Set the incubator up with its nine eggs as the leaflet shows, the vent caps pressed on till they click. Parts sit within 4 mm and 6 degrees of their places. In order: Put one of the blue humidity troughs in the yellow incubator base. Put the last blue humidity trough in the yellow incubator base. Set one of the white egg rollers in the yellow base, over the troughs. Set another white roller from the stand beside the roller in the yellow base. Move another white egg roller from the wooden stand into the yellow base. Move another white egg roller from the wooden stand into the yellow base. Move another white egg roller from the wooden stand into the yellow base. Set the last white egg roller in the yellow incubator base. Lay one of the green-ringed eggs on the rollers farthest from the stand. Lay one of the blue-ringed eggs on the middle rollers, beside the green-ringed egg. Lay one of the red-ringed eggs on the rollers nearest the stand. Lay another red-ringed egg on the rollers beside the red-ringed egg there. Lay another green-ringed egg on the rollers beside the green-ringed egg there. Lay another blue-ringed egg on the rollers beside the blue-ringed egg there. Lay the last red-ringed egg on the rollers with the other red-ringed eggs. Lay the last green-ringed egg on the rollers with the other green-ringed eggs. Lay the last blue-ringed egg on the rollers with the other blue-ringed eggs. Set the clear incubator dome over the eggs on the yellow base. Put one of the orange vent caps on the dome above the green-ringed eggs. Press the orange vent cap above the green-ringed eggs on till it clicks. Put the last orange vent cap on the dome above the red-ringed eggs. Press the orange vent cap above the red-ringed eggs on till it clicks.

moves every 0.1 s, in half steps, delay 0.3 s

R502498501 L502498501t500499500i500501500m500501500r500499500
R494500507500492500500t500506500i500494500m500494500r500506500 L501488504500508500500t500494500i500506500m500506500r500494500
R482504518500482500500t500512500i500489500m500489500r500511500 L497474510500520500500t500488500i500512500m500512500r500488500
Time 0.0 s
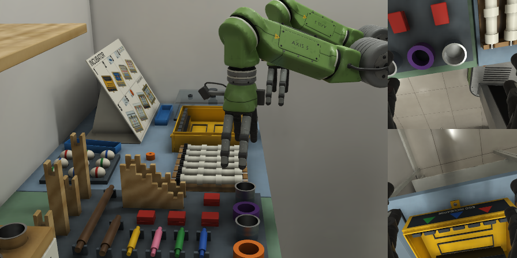C520 R564594581500600500472500404126t518426647i518574647m482574647r482426647e637556588 L525594475500600500528500596126t518574647i518426647m482426647r482574647e598550489

R474506526500466500500t500511500i500489500m500489500r500511500e473502507 L493470519500538500500t500489500i500511500m500511500r500489500
R469506529500450500500t500509499i500490499m500490499r500510499e469496508 L486478527500554500500t500491500i500511500m500511500r500489500
R466506530501442498500t500506500i500489500m500489500r500511500e467492507 L482488532500564500500t500494500i500511500m500511500r500489500e486498504
R466506530501438498500t500505500i500489500m500489500r500511500e466484509 L482492534500568500500t500495500i500511500m500511500r500489500e480502511
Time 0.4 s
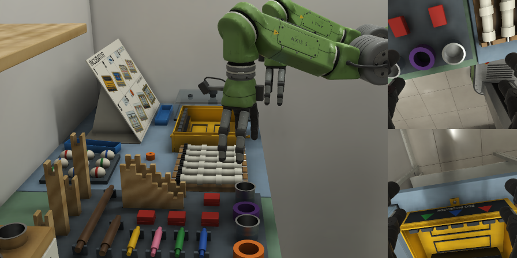C520 R561595583500600500481500402114t518435647i518565647m482565647r482435647e635556588 L524591476500600500537500593114t518565647i518435647m482435647r482565647e598549489

R466506530498438499500t500505500i500488500m500488500r500512500e468486510 L484500535500568500500t500495500i500511500m500511500r500489500e482500512
R467506528498438499500t500507500i500489500m500489500r500511500e468484510 L484502535500568500500t500493500i500511500m500511500r500489500e484498512
R469506529500438500500t500508500i500489500m500489500r500511500e468480510 L484504533500568500500t500492500i500511500m500511500r500489500
R469506529500438500500t500508500i500488500m500488500r500512500e468478510 L482504534502570501500t500492500i500512500m500512500r500489500
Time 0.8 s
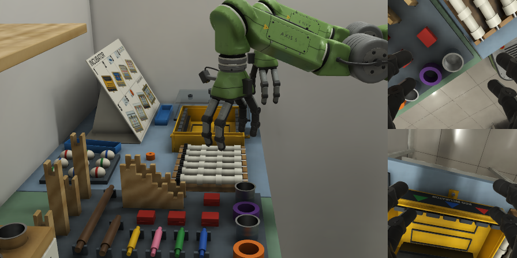C520 R554596589502600500523500403093t518443647i518552647m482552647r482448647e628554590 L520589482500600500575500566092t518556647i518448647m482448647r482552647e594548491

R467506528498438499500t500509500i500488500m500488500r500512500e482490505 L482506534502570501500t500492500i500512500m500512500r500488500e482500512
R466504530498438499500t500509500i500488500m500488500r500512500e466484511 L482508532499568502500t500491500i500512500m500512500r500488500
R466506530498438499500t500509500i500488500m500488500r500512500e463484512 L482506532499568502500t500491500i500512500m500512500r500488500e490504507
R467506528498438499500t500511500i500488500m500488500r500512500 L484506535500570500500t500489500i500513500m500513500r500487500
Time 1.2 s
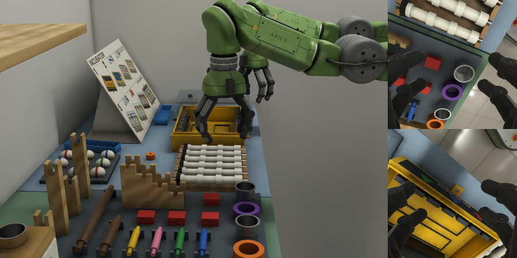C520 R547598595503600500563498423069t518453647i518538647m482538647r482462647e622550592 L516590489500600500598499522069t518547647i518462647m482462647r482539647e590549493

R467504528498438499500t500512500i500487500m500487500r500513500e463490512 L484504535500570500500t500488500i500513500m500513500r500487500e485498508
R469504529498438499500t500512500i500494500m500494500r500506500 L482506534500568500500t500488500i500506500m500506500r500494500
R469506529498438499500t500512500i500494500m500494500r500506500 L482506532500568500500t500487500i500506500m500506500r500494500
R466506530498438501500t500512500 L482506532500570500500t500490499i500502499m500502499r500498499
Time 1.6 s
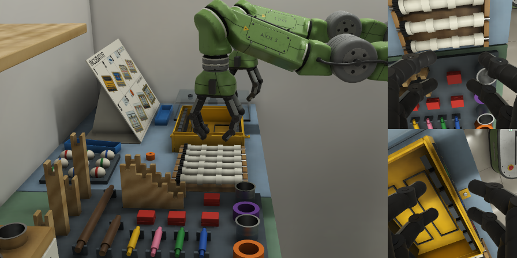C520 R539600601504600500591496459043t518466647i518524647m482524647r482476647e614546594 L512592496500600500596500472042t518534647i518476647m482476647r482524647e587549496

R465506529498450501500t500507498i500486496m500486496r500514496 L484506533502568501500t500492497i500514495m500514495r500485495
R464506531498470501500t500502500i500498500m500498500r500502500 L484506535502568501500t500497500i500501500m500501500r500498500
R474504524500486500500t500504499i500495498m500495498r500505498 L484508535499570502500t500497499i500504499m500504499r500496499
R490500512t500502500i500505501m500505501r500495501 L482510532499570502500t500489497i500513495m500513495r500488495
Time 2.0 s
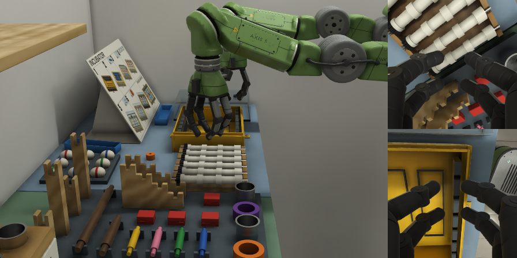C520 R532601607505600501600495502020t518481647i518517647m482517647r482483647e606543597 L508594503501600500571499429021t518520647i518483646m482483646r482517646e583550499

Rt500501500i500504501m500504501r500496501 L484510533500568500500t500501501i500498501m500498501r500503501
L485510531500566500500t500502502i500493502m500493502r500507502
R504498499499500502500t500500501 L485520529499554502500m500491503
L485528529501534502500
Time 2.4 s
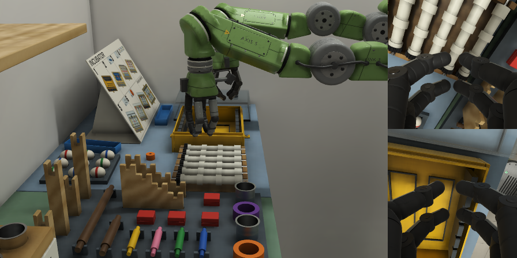C520 R527602611506600501599494512013t518484646i518513646m482513646r482487646e600540600 L503596510500600500528500404002t518512644i518494643m482493643r482507643e579552502

L492526521502516501500
L497510510500506500500
Re494530500 Le496514501
hold
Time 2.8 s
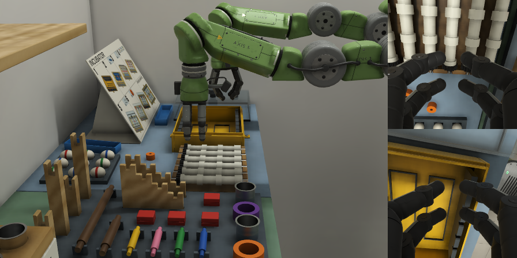C520 R527602611505600501599495512016t518484647i518516647m482516647r482484647e601540600 L500601516500600500495500400016t518516647i518484646m482485646r482516646e575554505

L504498499
hold
hold
hold
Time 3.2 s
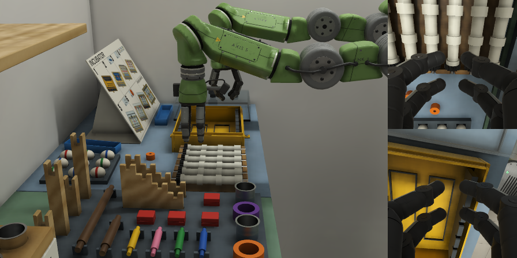C520 R527602611505600501599495512016t518484647i518516647m482516647r482484647e601544600 L500602517500600500493500400016t518516647i518484646m482484646r482516646e575555506

R504498501 L506496502
hold
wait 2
R504496499 L502496499
R504486501e498486499 L502486499e496492499
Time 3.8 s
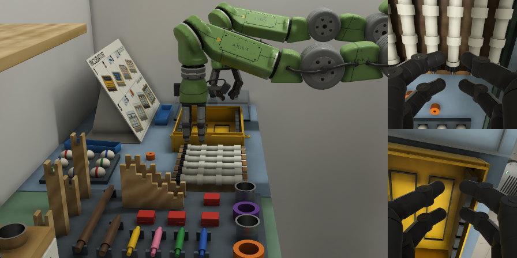C520 R527602611505600501599495512016t518484647i518516647m482516647r482484647e601544600 L500602517500600500493500400016t518516647i518484646m482484646r482516646e575555506

R504472501e496472501 L502470501e496480501
R502460501e494466500 L504460501e496468501
R504462499e496466501 L504460501e498466499
R504468499e496468501 L504468499e498468501
R504482499e496474501 L502480501e498474499
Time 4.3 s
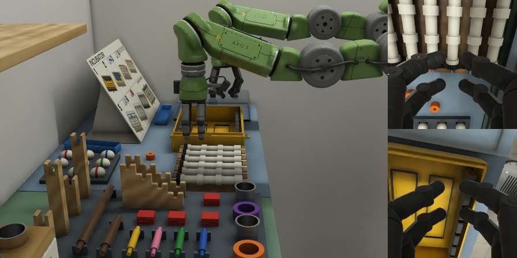C520 R527599611505600501599495512016t518484647i518516647m482516647r482484647e601541600 L500599517500600500493500400016t518516647i518484646m482484646r482516646e575554506

Re496488501
Re496498501 Le498496499
hold
hold
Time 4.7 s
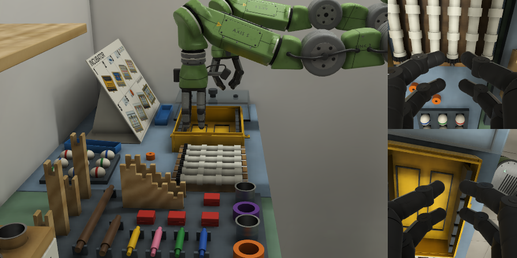C520 R527593611505600501599495512016t518484647i518516647m482516647r482484647e601535600 L500593517500600500493500400016t518516647i518484646m482484646r482516646e575547506

L504498499
B503503498
B510508495
B519515491
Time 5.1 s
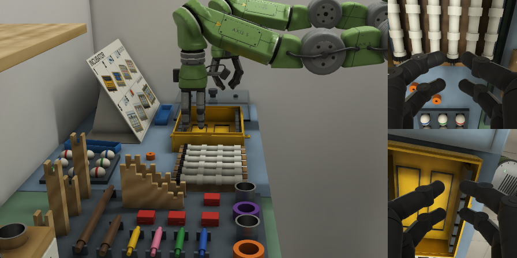C520 R527593611505600501599495512016t518484647i518516647m482516647r482484647e601535600 L500593517500600500493500400016t518516647i518484646m482484646r482516646e575547506

B527522487
B534529483
B541533479
B546537477
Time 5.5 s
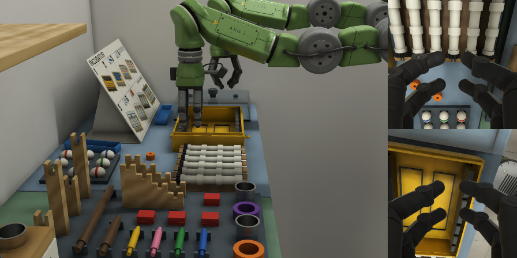C520 R525592611504600500599496510016t518484647i518516647m482516647r482484647e597535599 L497592518500600500492500400016t518516647i518484646m482484646r482516646e570547505

B549539476
B550540475
B549540475
B548539476
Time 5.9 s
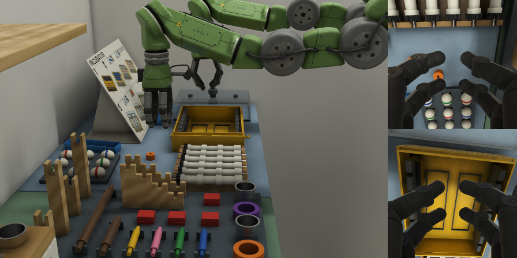C520 R508593611505600500600495505016t518484647i518516647m482516647r482484647e581535595 L475593519500600500486500401016t518516647i518484646m482484646r482516646e548547503

B545536477
B541532479
B535528483
B527523487
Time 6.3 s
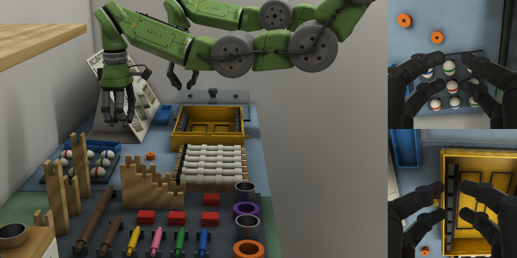C520 R489593612505600500600495497016t518484647i518516647m482516647r482484647e561535591 L449593523500600500479500402016t518516647i518484646m482484646r482516646e522547502

B519516490
B511509494
hold
hold
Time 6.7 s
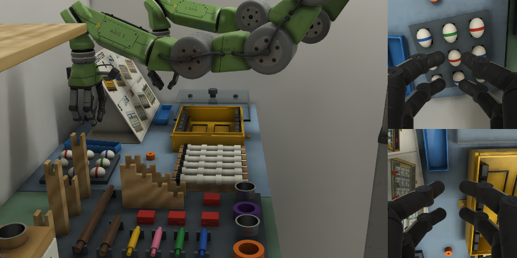C520 R475593614505600500600495492016t518484647i518516647m482516647r482484647e546535589 L430593528501600500474500403016t518516647i518484646m482484646r482516646e502547502

hold
hold
hold
hold
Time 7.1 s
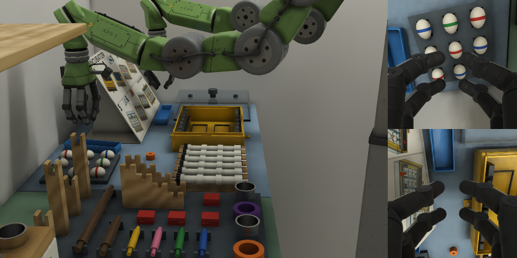C520 R473593615505600500599495491016t518484647i518516647m482516647r482484647e544535589 L428593529500600500473500404016t518516647i518484646m482484646r482516646e499547502

hold
hold
hold
R508522500
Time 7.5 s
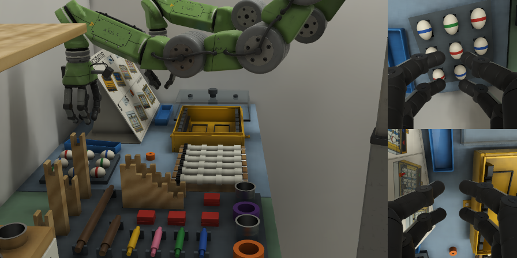C520 R473593615505600499599495491016t518484647i518516647m482516647r482484647e543535589 L427593529500600500473500404016t518516647i518484646m482484646r482516646e498547503

R508552500
R508586500
R510602501500498500500
R511594499
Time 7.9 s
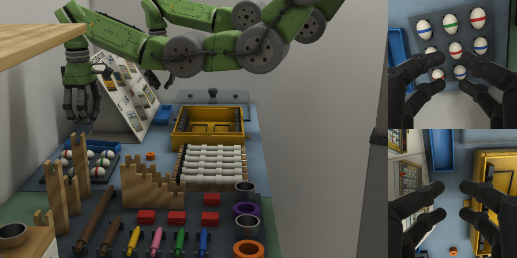C520 R473594615505600500599495491016t518484647i518516647m482516647r482484647e543536589 L428593529500600500473500404016t518516647i518484646m482484646r482516646e498547502

R509566498
R506532500
hold
hold
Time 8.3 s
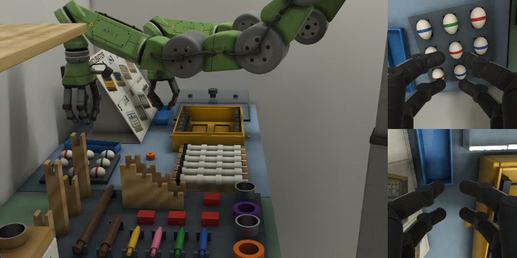C520 R475614615506600499599494492016t518484647i518516647m482516647r482484647e544545589 L427593529500600500473500404016t518516647i518484646m482484646r482516646e498547502

hold
hold
hold
R500512500
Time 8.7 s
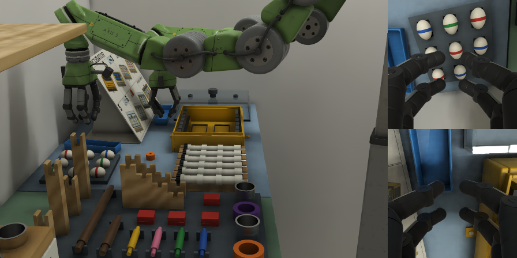C520 R475618615505600499600495492016t518484647i518516647m482516647r482484647e545548589 L428593529500600500473500404016t518516647i518484646m482484646r482516646e498547502

R498524499502500501500
R499528498
R501524498
R501514496
R502506492
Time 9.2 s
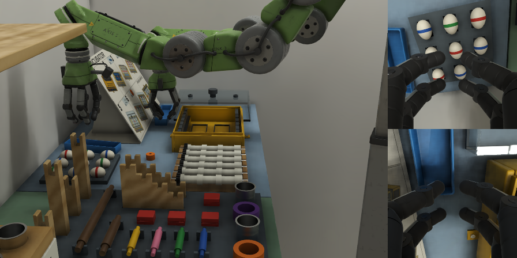C520 R475621615505600500600495492016t518484647i518516647m482516647r482484647e544548589 L428593529500600500473500404016t518516647i518484646m482484646r482516646e498547502

R499500483
R497500474
R493498465
R491498458
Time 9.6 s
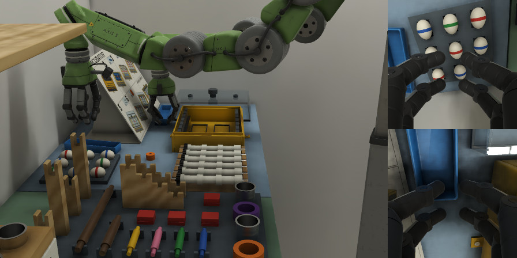C520 R474624614505600500600495492016t518484647i518516647m482516647r482484647e543549589 L427593529500600500473500404016t518516647i518484646m482484646r482516646e498547502

R492498450
R496498449
R500498450
R501498454
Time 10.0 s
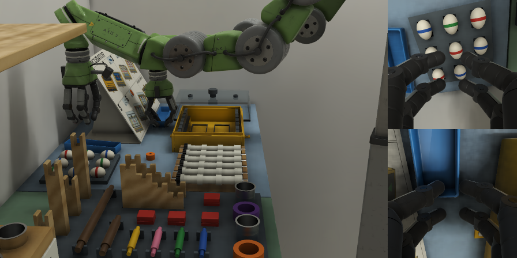C520 R472624608505600500600495492016t518484647i518516647m482516647r482484647e543550586 L428593529500600500473500404016t518516647i518484646m482484646r482516646e498547502

R502500465
R501496475
R501484488
R503470503
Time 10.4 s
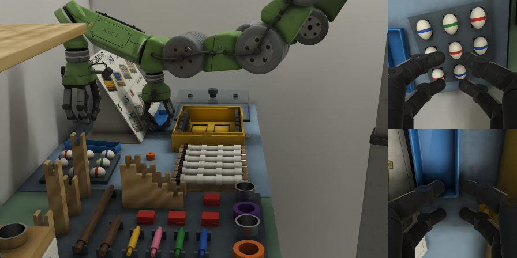C520 R471624597505600501600495492016t518484647i518516647m482516647r482484647e543551581 L428593529500600500473500404016t518516647i518484646m482484646r482516646e498547502

R506468523499502502500
R509472542
R512482562501504504500
R514492575500504506500
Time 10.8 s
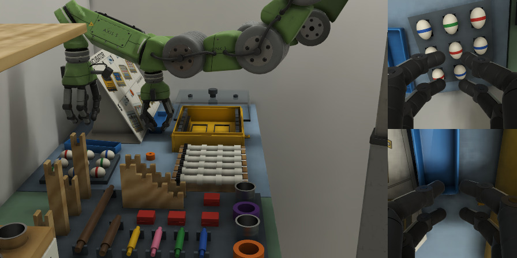C520 R471622594505600500600495492016t518484647i518516647m482516647r482484647e543551579 L427593529500600500473500404016t518516647i518484646m482484646r482516646e498547502

R514498575500504506500
R512500566
R510500546501502502500
R508498529
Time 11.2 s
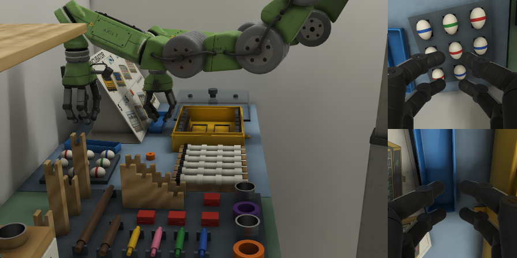C520 R472618606502600501599498489016t518484647i518516647m482516647r482484647e546550584 L428593529500600500473500404016t518516647i518484646m482484646r482516646e498547502

hold
R503498503
hold
hold
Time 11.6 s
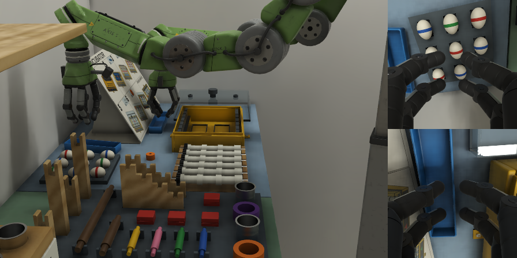C520 R474618617500600501599500488016t518484647i518516647m482516647r482484647e547550589 L428593529500600500473500404016t518516647i518484646m482484646r482516646e498547502

R502512499500498500500
R504526499500496500500
R504530499
R504524499
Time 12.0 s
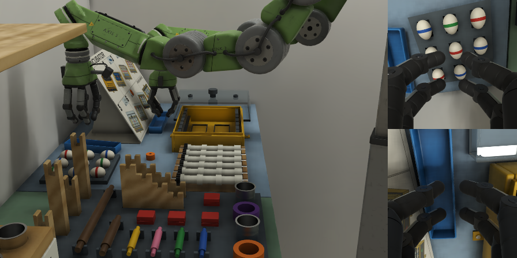C520 R474618617500600501599500488016t518484647i518516647m482516647r482484647e547550589 L428593529500600500473500404016t518516647i518484646m482484646r482516646e498547502

R502514499
hold
hold
hold
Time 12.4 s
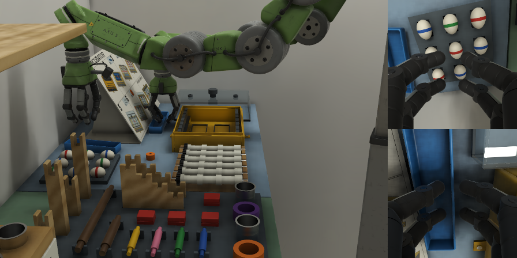C520 R474624617500600501599500490016t518484647i518516647m482516647r482484647e546552589 L427593529500600500473500404016t518516647i518484646m482484646r482516646e498547502

Rt500506500i500495500m500495500r500505500
hold
Rt500506500i500495500m500495500r500505500
Rt500506500i500495500m500495500r500505500
Rt500506500i500495500m500495500r500505500
Ri500495500m500495500r500505500
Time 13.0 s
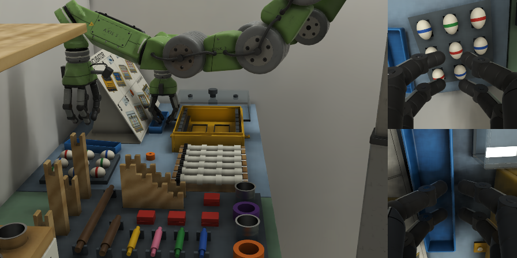C520 R474625617500600501599500490008t518489647i518513647m482513647r482487647e546552589 L428593529500600500473500404016t518516647i518484646m482484646r482516646e498547502

R504486499t500502499i500497499m500497499r500502499
R504468499t500506497i500492496m500493496r500506497e499482502 Le496500501
R507440496t500509495i500487493m500488494r500511494
R514412487t500510495i500486493m500488494r500513494
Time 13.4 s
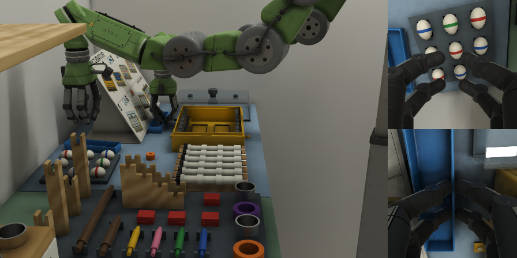C520 R474624617500600501599500490000t518493648i518509647m482509647r482492647e546552589 L428593529500600500473500404016t518516647i518484646m482484646r482516646e498547502

R534410468
R561430447
R582460432498498499500
R592482424
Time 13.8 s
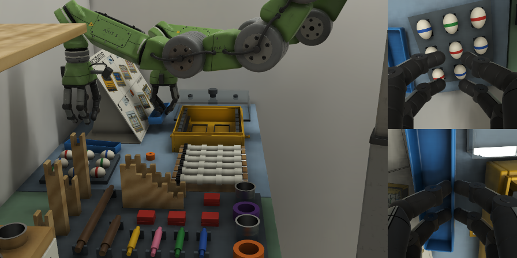C520 R475613616500600501599500490000t518494647i518508646m482507646r482493646e548549588 L427593529500600500473500404016t518516647i518484646m482484646r482516646e498547503

R594496425499498498500
R594506427499498498500
R585528437
R567562455499498498500e565532477
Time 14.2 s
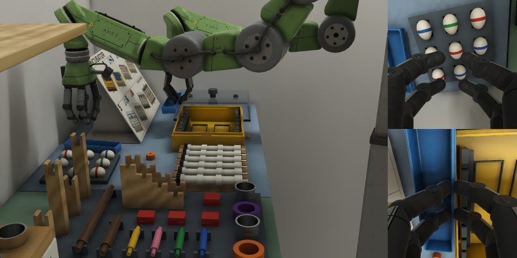C520 R490603603499600501600502491000t518494647i518508646m482507646r482493646e564552580 L428593529500600500473500404016t518516647i518484646m482484646r482516646e498547502

R543576473
R522568488
R507544496
R502520499
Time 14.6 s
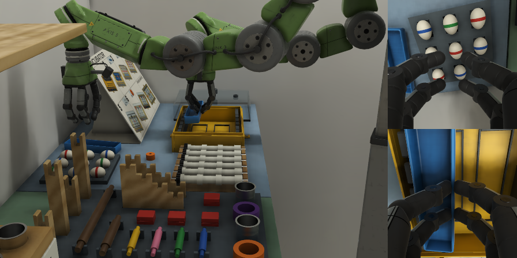C520 R506609590499600501600501492000t518494647i518508646m482507646r482493646e581559573 L428593529500600500473500404016t518516647i518484646m482484646r482516646e498547503

hold
hold
hold
R498500499502498501500
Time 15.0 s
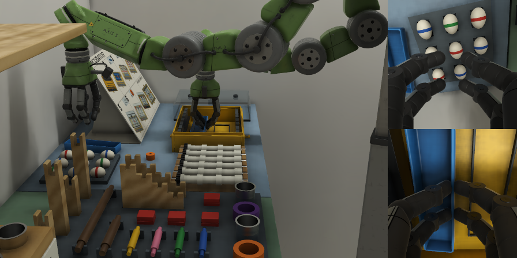C520 R509620589500600500600500492000t518494647i518508646m482507646r482493646e584563572 L427593529500600500473500404016t518516647i518484646m482484646r482516646e498547503

R494506498504496499500
R494514498
R499520498
R502512501
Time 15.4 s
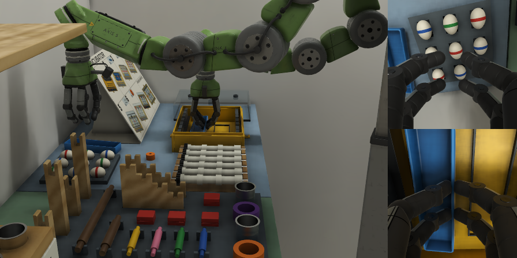C520 R508620589500600501600500493000t518494647i518508646m482507646r482493646e584563572 L428593529500600500473500404016t518516647i518484646m482484646r482516646e498547503

hold
hold
hold
R502500499t500507496i500490495m500492496r500508496
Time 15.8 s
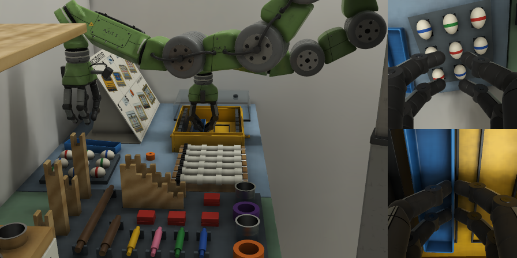C520 R507623588500600502600500494000t518494647i518508646m482507646r482493646e583564572 L427593529500600500473500404016t518516647i518484646m482484646r482516646e498547503

Rt500503499i500497499m500497499r500503499
Rt500499500i500501500m500501500r500499500
R502498501t500499500i500501500m500501500r500499500
Rt500498500i500501500m500502500r500498500
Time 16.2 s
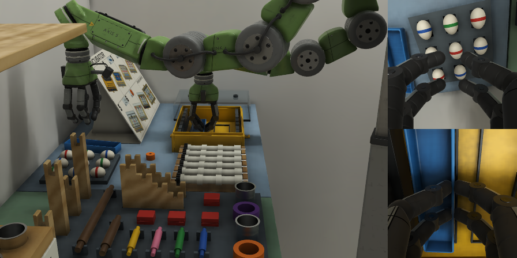C520 R508623588500600502600500494000t518494647i518508646m482507646r482493646e583564572 L428593529500600500473500404016t518516647i518484646m482484646r482516646e498547503

Rt500498500i500502500m500502500r500498500
Rt500493500i500505500m500505500r500494500
Ri500505500m500505500
Ri500503500
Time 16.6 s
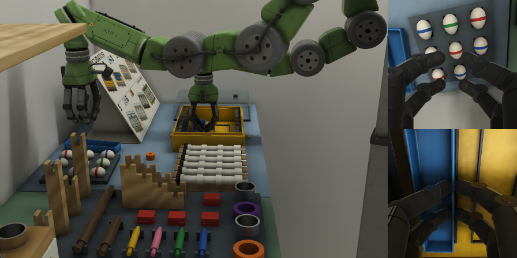C520 R507623588500600502600500494002t518492647i518510647m482510646r482491646e583564572 L428593529500600500473500404016t518516647i518484646m482484646r482516646e498547503

hold
R502496501 L503502503
R502482501 L507516519
R504464501 L512534539
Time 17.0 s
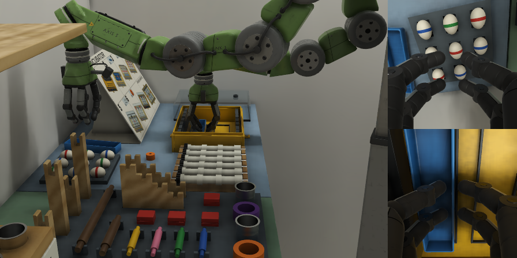C520 R507623588500600502600500494013t518486647i518515647m482514646r482486646e583564572 L428593529500600500473500404016t518516647i518484646m482484646r482516646e498547503

R515440515500504500500 L516554561
R529424531500510500500 L520568576
R545432552500518500500 L521574581499498502500
R561452570500524500500 L521572579501498502500
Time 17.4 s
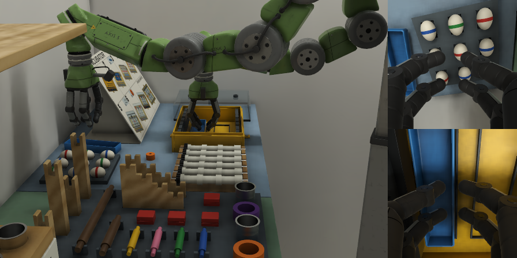C520 R508619588500600502600500494014t518485647i518515647m482515646r482485646e583563572 L428597533501600500473500404016t518516647i518484646m482484646r482516646e499549504

R571470581498528499500e531494509 L518560568
R572478581498530499500e527506508 L515544550e499506516
R574482584501530498500e521506508 L509524527e498492516
R574482584501530498500e516498509 Le498488508
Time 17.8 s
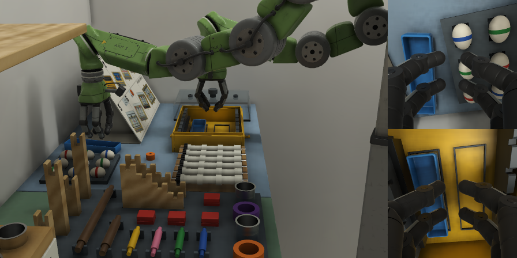C520 R516606598499600502598501482014t518485647i518515647m482515646r482485646e589558573 L432612549501600499474500403016t518516647i518484646m482484646r482516646e500551512

R574482584501530498500e511496512
R574482582500530500500e506498514
R572482581500528500500e503494520
R574484584501528498500e500492523
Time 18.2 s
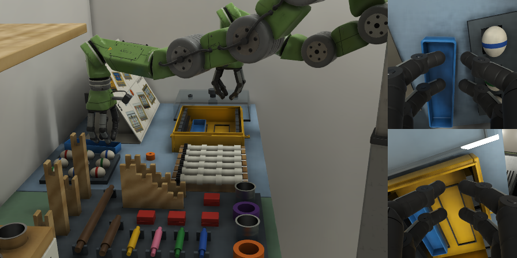C520 R531602616499600501592501462014t518485647i518515647m482515646r482485646e594558574 L434618556500600500474500403016t518516647i518484646m482484646r482516646e500550516

R573486585501528498500
R571492581501526498500
R555506562501518498500
R537518540
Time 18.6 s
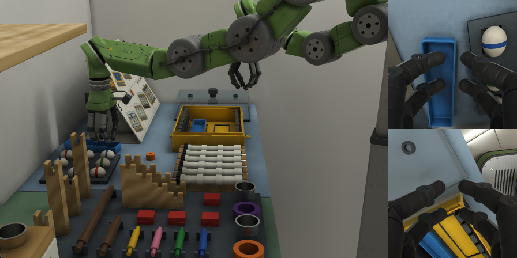C520 R546598633499600500583501444014t518485647i518515647m482515646r482485646e596557577 L434618556500600500474500403016t518516647i518484646m482484646r482516646e500551516

R520516518
hold
R502500499
hold
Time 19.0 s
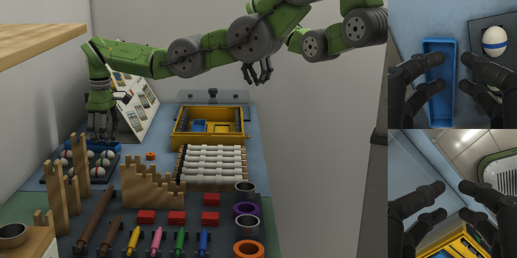C520 R557600646500600499574500433014t518485647i518515647m482515646r482485646e596557582 L434618556500600500474500403016t518516647i518484646m482484646r482516646e500551516

hold
hold
R499498498
hold
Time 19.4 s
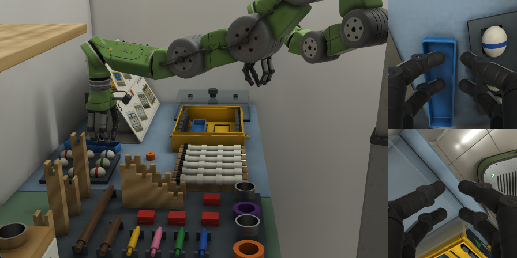C520 R558600647500600500575500433014t518485647i518515647m482515646r482485646e596558582 L434618556500600500474500403016t518516647i518484646m482484646r482516646e500551516

hold
hold
L499512496
L497526495
L497532495
